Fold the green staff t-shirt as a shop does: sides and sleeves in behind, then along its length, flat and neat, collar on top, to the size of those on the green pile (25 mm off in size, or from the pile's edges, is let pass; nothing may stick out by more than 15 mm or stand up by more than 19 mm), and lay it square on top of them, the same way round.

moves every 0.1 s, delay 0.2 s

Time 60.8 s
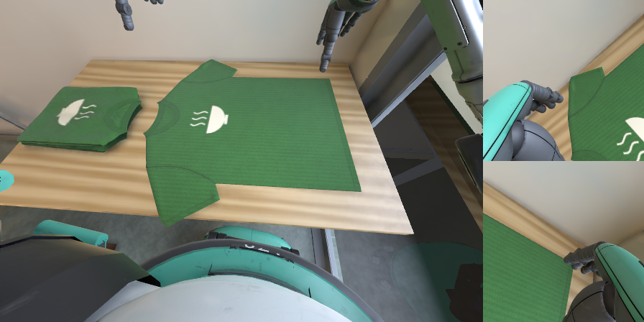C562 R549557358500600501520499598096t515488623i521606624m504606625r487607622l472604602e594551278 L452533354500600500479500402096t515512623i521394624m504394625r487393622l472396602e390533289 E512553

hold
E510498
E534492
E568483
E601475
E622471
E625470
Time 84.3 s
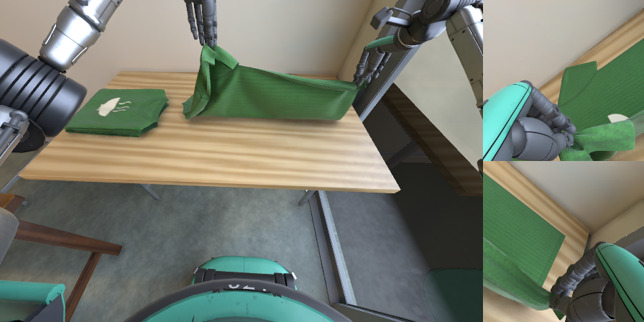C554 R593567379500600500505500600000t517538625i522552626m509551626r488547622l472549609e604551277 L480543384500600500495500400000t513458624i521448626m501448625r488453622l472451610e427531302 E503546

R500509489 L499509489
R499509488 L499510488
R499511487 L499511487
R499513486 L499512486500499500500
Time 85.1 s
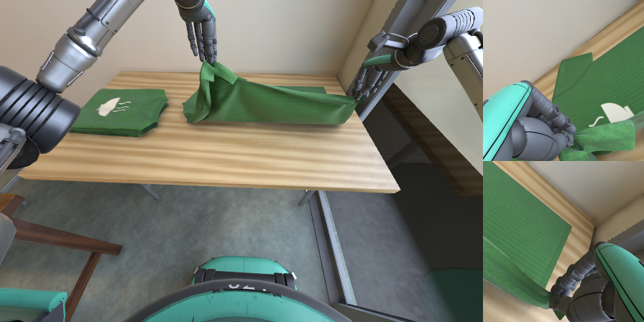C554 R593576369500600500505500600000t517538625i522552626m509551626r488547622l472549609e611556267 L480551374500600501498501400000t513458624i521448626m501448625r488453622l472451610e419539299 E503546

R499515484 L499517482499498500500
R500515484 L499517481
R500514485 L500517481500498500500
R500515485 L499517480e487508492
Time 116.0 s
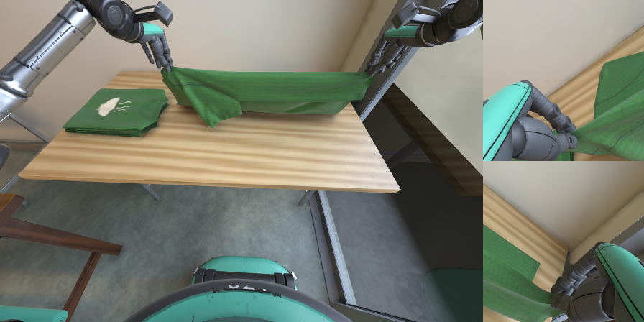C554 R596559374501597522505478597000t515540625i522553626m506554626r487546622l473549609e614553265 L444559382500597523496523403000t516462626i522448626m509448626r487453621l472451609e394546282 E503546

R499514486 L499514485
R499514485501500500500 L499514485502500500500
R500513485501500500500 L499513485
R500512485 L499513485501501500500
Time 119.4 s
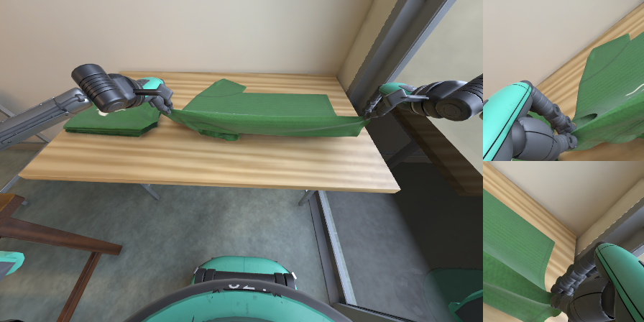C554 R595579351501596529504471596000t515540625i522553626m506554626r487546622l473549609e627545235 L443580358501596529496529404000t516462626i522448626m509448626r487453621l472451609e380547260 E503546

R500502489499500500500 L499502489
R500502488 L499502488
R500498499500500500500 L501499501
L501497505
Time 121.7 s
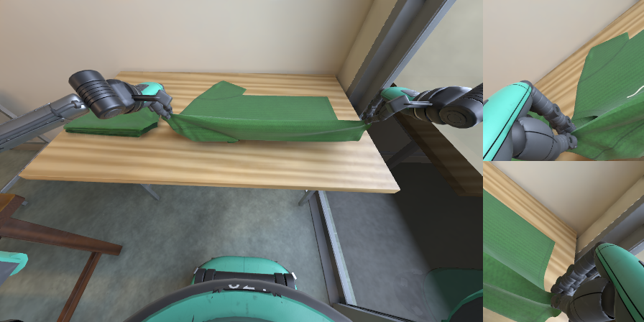C554 R595580348501596529504471596000t515540625i522553626m506554626r487546622l473549609e626550232 L443581355501596528496528404000t516462626i522448626m509448626r487453621l472451609e379547258 E503546

Re482543504
Re479541506
Re476540507
Re480529506
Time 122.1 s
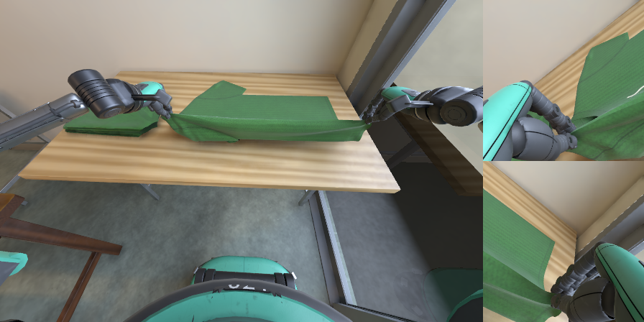C554 R595580348501596529504471596000t515540625i522553626m506554626r487546622l473549609e619567234 L443580355501596529496529404000t516462626i522448626m509448626r487453621l472451609e379546258 E503546

hold
hold
hold
hold
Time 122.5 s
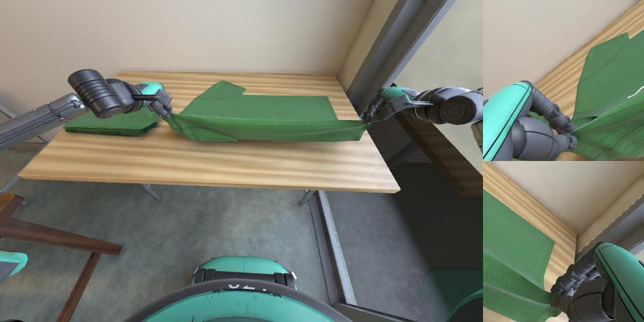C554 R595580348501596529504471596000t515540625i522553626m506554626r487546622l473549609e614575235 L443580355501596529496529404000t516462626i522448626m509448626r487453621l472451609e379546258 E503546

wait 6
Re491510503
Re482521506
Re476526509
Re474525510
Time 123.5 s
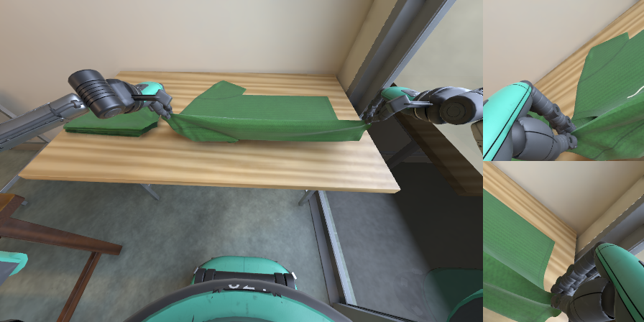C554 R595580348501596529504471596000t515540625i522553626m506554626r487546622l473549609e610579237 L443580355501596529496529404000t516462626i522448626m509448626r487453621l472451609e379546258 E503546

Re472523511
Re475518510
hold
R500500499
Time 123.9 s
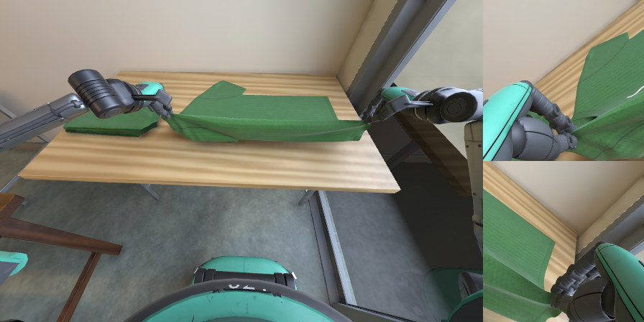C554 R595580348501596529504471596000t515540625i522553626m506554626r487546622l473549609e600588241 L443580355501596529496529404000t516462626i522448626m509448626r487453621l472451609e379546258 E503546

hold
hold
hold
hold
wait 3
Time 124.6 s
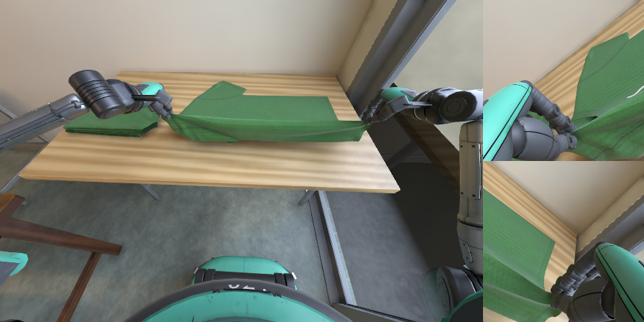C554 R595580348501596529504471596000t515540625i522553626m506554626r487546622l473549609e599588241 L443580355501596529496529404000t516462626i522448626m509448626r487453621l472451609e379547258 E503546

R500500497 L499500497
R500500495 L499500494
R500501493 L499501492
R499501492 L500501492
R499502491499500501500 L499502491
R500503490 L499502490499500500500
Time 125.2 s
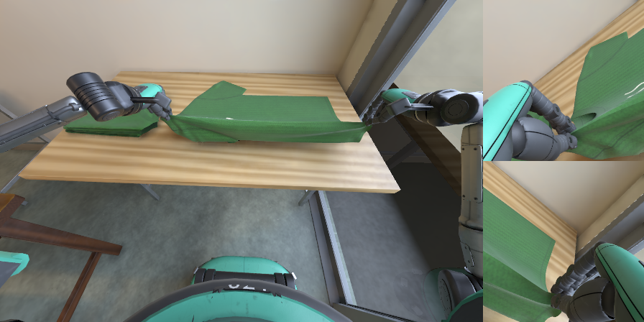C554 R595580346501596529504471596000t515540625i522553626m506554626r487546622l473549609e599589239 L443581353501596529496529404000t516462626i522448626m509448626r487453621l472451609e378545256 E503546

R500503490 L499503490
R500503489 L500503489
R500504489 L500504489
R500505489 L499504489
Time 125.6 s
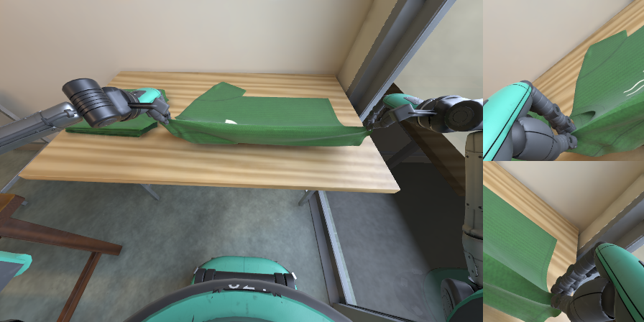C554 R594582342501596528504472596000t515540625i522553626m506554626r487546622l473549609e599590235 L442582349501596528496528404000t516462626i522448626m509448626r487453621l472451609e376544254 E503546

R499505489499500500500 L499505489
R500505489 L499506489
R499507489 L500507489
R500508489 L499508489
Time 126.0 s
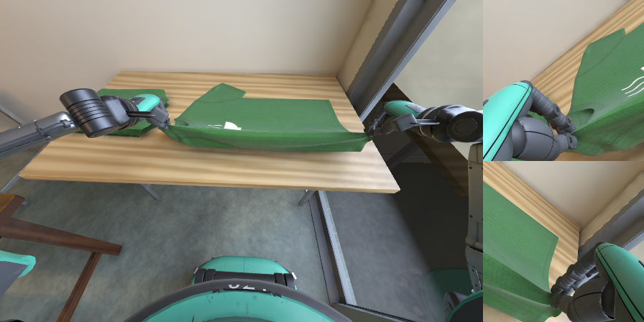C554 R594584337501596528505472596000t515540625i522553626m506554626r487546622l473549609e598591230 L442584344501596528496528404000t516462626i522448626m509448626r487453621l472451609e375541250 E503546

R500508489 L499509489
R500510489 L499510489
R499511489501500500500 L500511489501500500500
R499511490 L500511490
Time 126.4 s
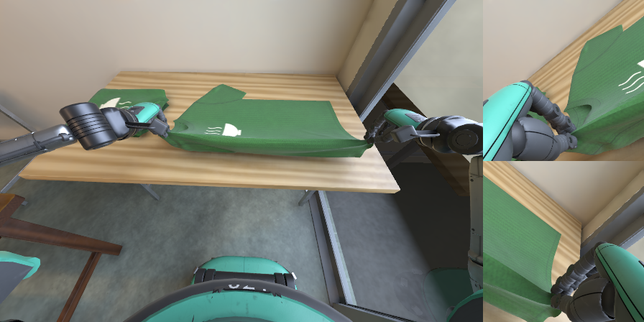C554 R594587333501596528505472596000t515540625i522553626m506554626r487546622l473549609e596593224 L442588340501596528496528404000t516462626i522448626m509448626r487453621l472451609e374539247 E503546

R499511490 L499511490
R500510491 L499511491
R500507493 L500507494
hold
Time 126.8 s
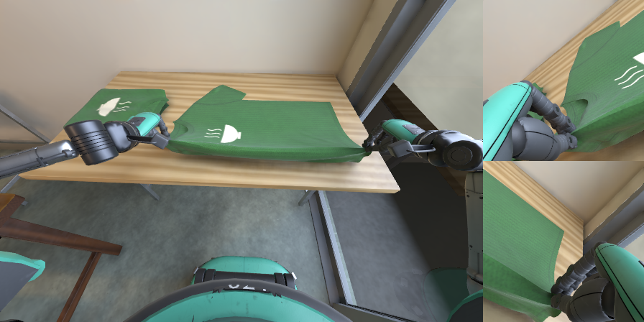C554 R594592329501596529505471596000t515540625i522553626m506554626r487546622l473549609e593594218 L442592336501596529496529404000t516462626i522448626m509448626r487453621l472451609e373538245 E503546

hold
hold
hold
R500500500501500499500
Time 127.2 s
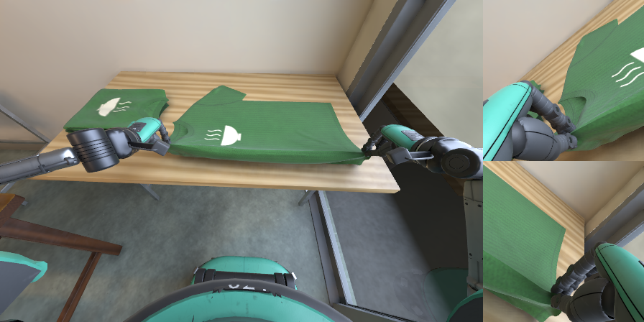C554 R594593328501596529505471596000t515540625i522553626m506554626r487546622l473549609e592594217 L442594335501596529496529404000t516462626i522448626m509448626r487453621l472451609e373538245 E503546

hold
R500500500500500500500 L499499500
hold
hold
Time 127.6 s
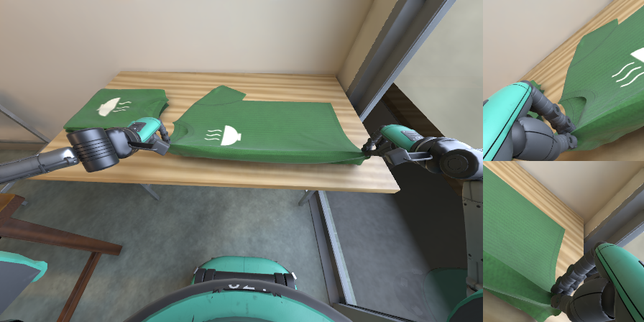C554 R594593328501596529504471596000t515540625i522553626m506554626r487546622l473549609e592594216 L442594335501596529496529404000t516462626i522448626m509448626r487453621l472451609e373538245 E503546

hold
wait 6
R500501498 L500501498
R500503496 L500503496
R500504495 L500505494
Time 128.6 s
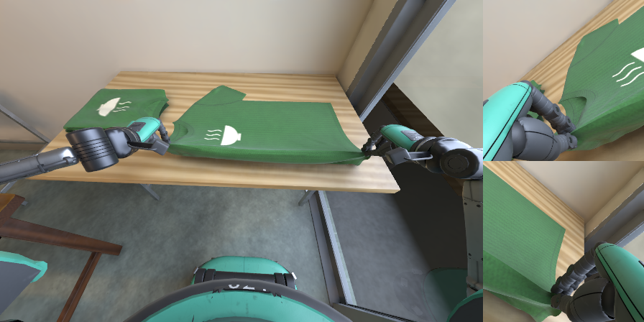C554 R594593328501596529505471596000t515540625i522553626m506554626r487546622l473549609e592594216 L442593335501596529496529404000t516462626i522448626m509448626r487453621l472451609e373538245 E503546

R500505494 L499505493
R500506493 L499506493
R500507493 L500507493
R500508493 L500508493
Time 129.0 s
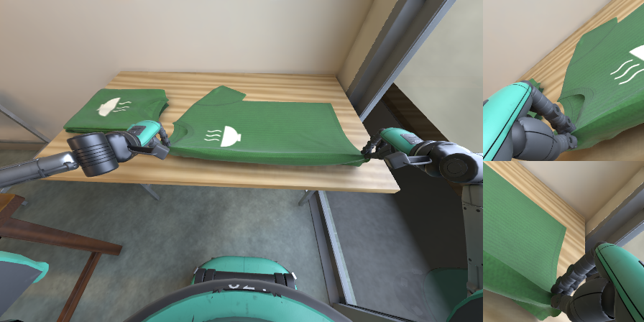C554 R594595326501596529505471596000t515540625i522553626m506554626r487546622l473549609e591594213 L441595333501596529496529404000t516462626i522448626m509448626r487453621l472451609e373537244 E503546

R500508492 L499508492501500500500
R499508492 L499508492
R499509492 L499509492
R500509493 L500509492
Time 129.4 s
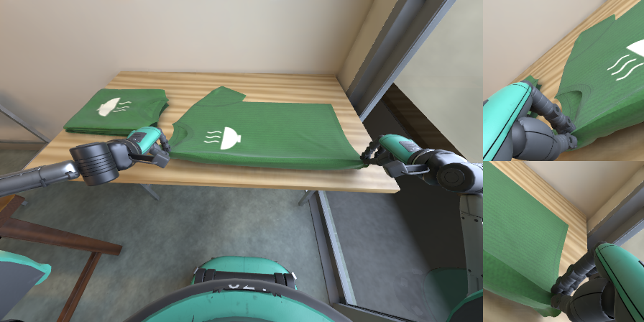C554 R594598323501596529505471596000t515540625i522553626m506554626r487546622l473549609e589594209 L441599330501596529496529404000t516462626i522448626m509448626r487453621l472451609e373536242 E503546

R500509493501500500500 L500509492
R500509493 L500509493
R500509493 L499510493
R500509493 L499509494501501500500
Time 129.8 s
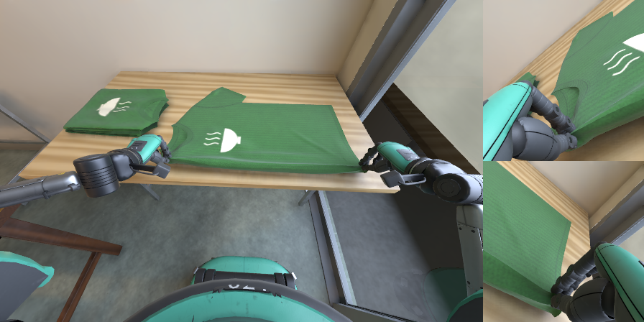C554 R593602320501595530505470595000t515540625i522553626m506554626r487546622l473549609e586594204 L441602327502596530496530405000t516462626i522448626m509448626r487453621l472451609e373536242 E503546

R499508494 L499508494
R499508495501500500500 L500508495
R500507496 L500508495
R500507496 L500506496
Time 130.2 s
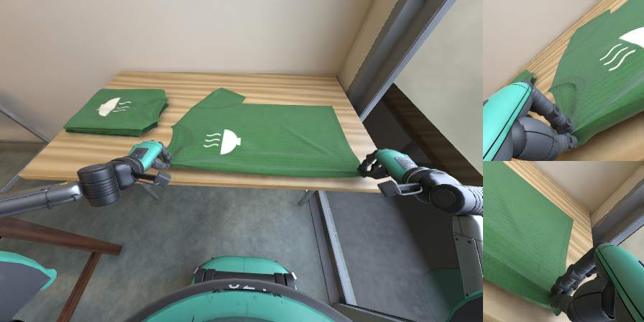C554 R593606318501595530505470595000t515540625i522553626m506554626r487546622l473549609e584594200 L441606324502595530496530405000t516462626i522448626m509448626r487453621l472451609e373536241 E503546

R500505497 L500504497501500500500
L500503498
R500501499
hold
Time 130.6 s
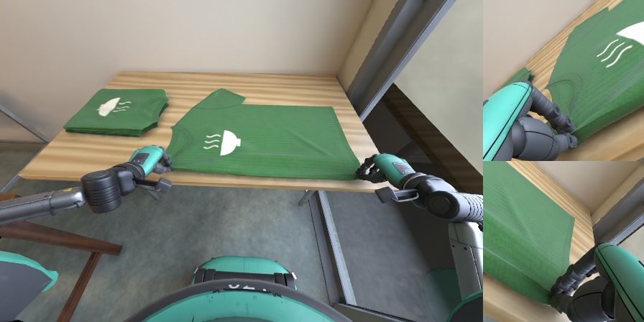C554 R593608316501595531505469595000t515540625i522553626m506554626r487546622l473549609e582593198 L441609323502595531496531405000t516462626i522448626m509448626r487453621l472451609e373536241 E503546

hold
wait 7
Rt505541476i497475488m499487493r500502500l499501500 Lt505455475i497525488m496513493r500499501l500499500
Rt503524488i498488494m498496496r499508500l498507501 Lt502473487i498510496m496504496r499491501l499493501
Rt500497498i499509500m498509499r499515501l498518501 Lt500500497i500491500m497490499r500486501l499484501
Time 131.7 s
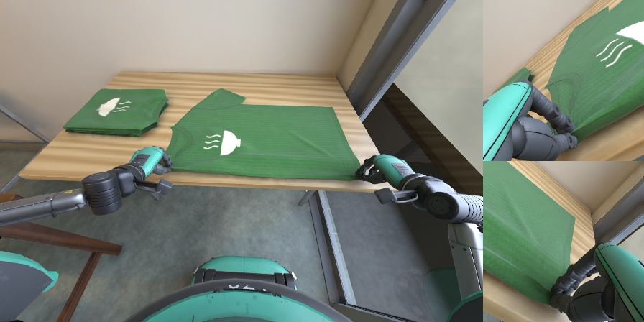C554 R593609316501595531505469595000t515540625i522553626m506554626r487547622l473549609e582593198 L441609323502595531496531405000t516462626i522448626m508448626r487453621l472451609e373537241 E503546

Rt500483500i500516500m498515499r500517500l500520501 Lt500514499i500483499m499486499r500483500l500478500
Rt500480501i501519500m499515500l501514500 Lt500518499i500486498m499484499r501484500l501484499
Rt500484501i501512499m500509500r501509499l501507499 Li500487499m499489500r501491499l502492499
Rt500495500i500503499m500503500r500507500l501504499 Lt500506500i500495500m500495500r500495500l501498500
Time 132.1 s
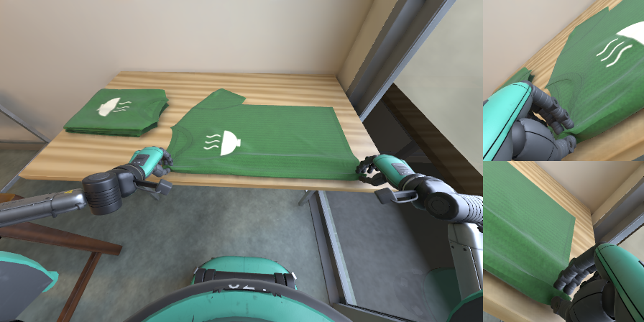C554 R593609316501595531505469595024t515528624i521567626m504568625r487564622l471569610e582593198 L441609323502595531496531405022t515471624i521434625m504435625r487435622l472430610e373536241 E503546

Lt500500501m500499501r500498500
Rm500499500r500502500 Li500501500
Lt500499500i500501500
hold
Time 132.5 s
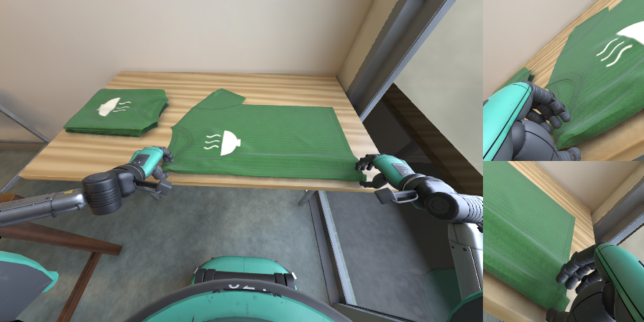C554 R593609316501595531505469595032t515523624i521570625m504571625r487570622l472572609e582593198 L441609323502595531496531405033t515477625i521429625m504430625r488430622l473428609e373536241 E503546

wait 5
R500499500 L500499500
R500497499 L500497500
R500494499 L500494499
R501493499 L500493499499500500500
R501492499499500500500 L499492499
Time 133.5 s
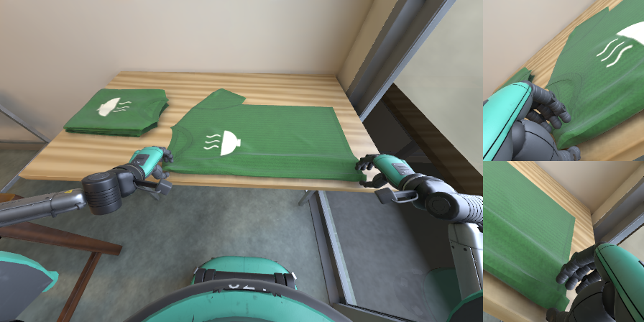C554 R593608316501595531505469595031t515523624i521570625m504570625r487570622l472573609e583593198 L441608323502595531496531405032t515476624i521430625m504430626r488430622l473428610e373536241 E503546

R500492499 L499491500499500500500
R500491500499500500500 L500491500499500500500
R500490500498500500500e504502507 L500494500
R500491500 L500496501499500500500
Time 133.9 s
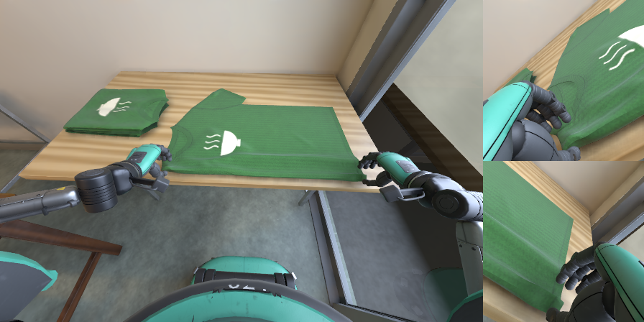C554 R593605316501595530505470595031t515523624i521570625m504570625r487570622l472573609e584593199 L441605322502595530496530405032t515476624i521430625m504430626r488430622l473428610e372533240 E503546

R500495500
R500498500
hold
hold
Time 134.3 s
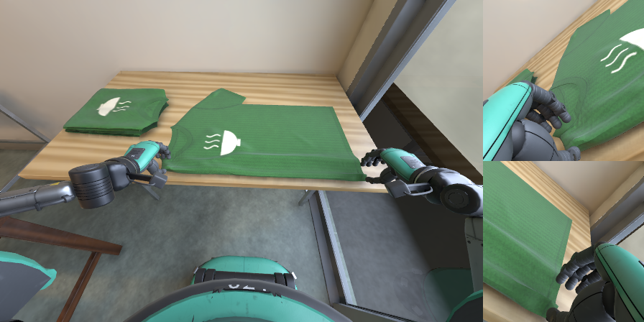C554 R593602315501596528505472596031t515523624i521570625m504570625r487570622l472573609e585593201 L441603322502596529496529404032t515476624i521430625m504430626r488430622l473428610e372533240 E503546

R501497503499499500500 L501497503499499500500
R501494507498499500500 L502494506497499500500
R502491510497500500500 L503491510496500501500
R503490512496500500500 L504490511495500501500
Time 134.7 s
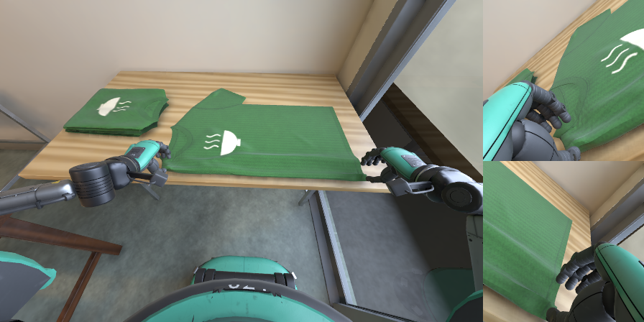C554 R594601317501596527504473596031t515523624i521570625m504570625r487570622l472573609e587593203 L441602324502596527496527404032t515477624i521430625m504430626r488430622l473428610e372534241 E503546

R503489514496500500500 L505489512495500500500
R503490515496500500500 L505489514495500500500
R503492516496500500500 L506491515495500500500
R504493518496500500500 L507491517495500500500
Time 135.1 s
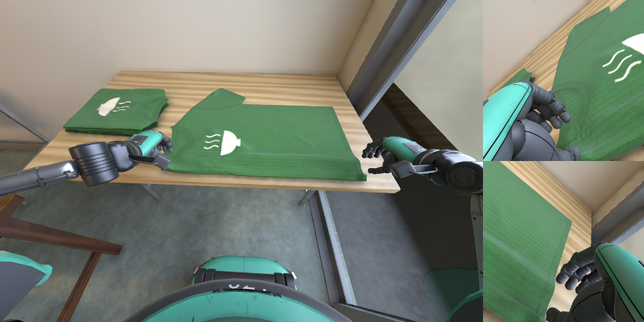C554 R595597322501598522504478598031t515523624i521570625m504570625r487570622l472573609e593593213 L443598328501598520496520402032t515477624i521430625m504430626r488430622l473428610e373538244 E503546

R504493519496500500500 L508492518495500500500
R505493520496500500500 L508492520496500500500
R505494521496500500500 L508493521496499500500e510515523
R505494522497500500500 L508493521496499500500
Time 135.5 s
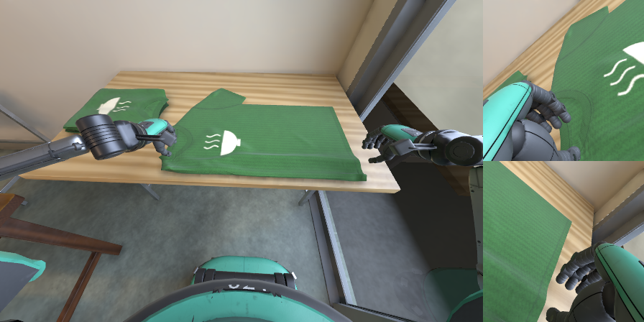C554 R596594329501599515504485599031t515523624i521570625m504570625r487570622l472573609e599590224 L446595335501599513496513401032t515477624i521430625m504430626r488430622l473428610e376545252 E503546

R505494522496500500500 L509493522496500500500
R506494523496500501500 L510494522496500500500
R506495523496500501500 L511494523496500500500
R506496523497500500500 L511495523496500500500
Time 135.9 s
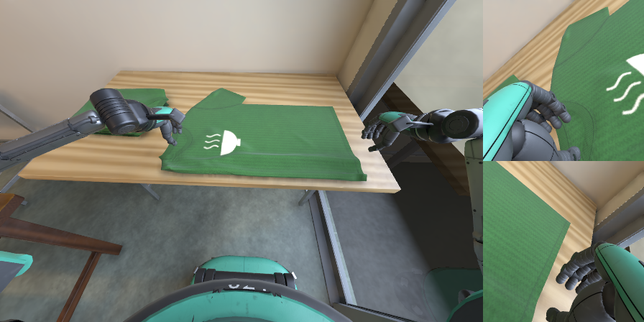C554 R599592338500600509504491599031t515523624i521570625m504570625r487570622l472573609e603587236 L449592344501600507496507400032t515477624i521430625m504430626r488430622l473428610e381551261 E503546

R506497522497500500500 L510495522497500500500
R505497521497500500500 L510496522498500501500
R505497521498500500500 L509497521
R505498520498500500500 L509498520499500500500
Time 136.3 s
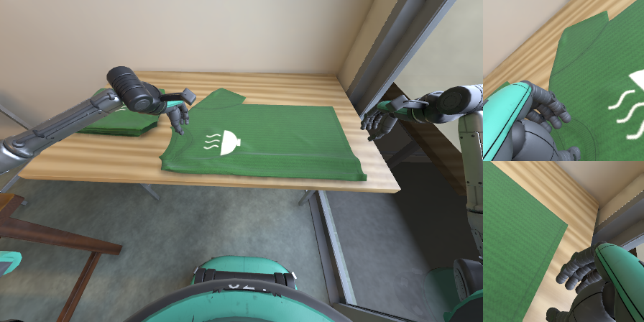C554 R601590347500600504504496600031t515523624i521570625m504570625r487570622l472573609e604583246 L454591353500600502496502400032t515477624i521430625m504430626r488430622l473428610e388555271 E503546

R505499518498500500500 L509498519
R505499516498500500500 L508498517499500500500
R504499515 L507499515
R503499512499500500500 L506500512
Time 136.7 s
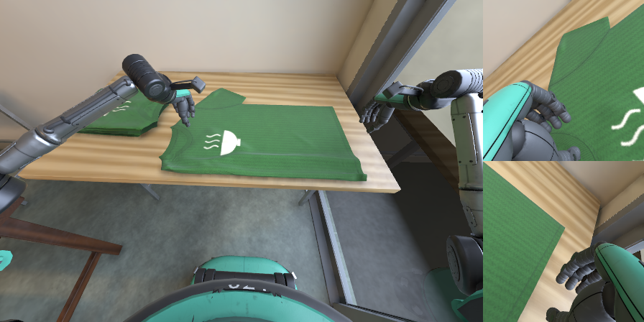C554 R603590355500600501504499600031t515523624i521570625m504570625r487570622l472573609e603579255 L457590361500600501496501400032t515477624i521430625m504430626r488430622l473428610e395557278 E503546

R502499507 L504499507500500500500
L501499503
hold
hold
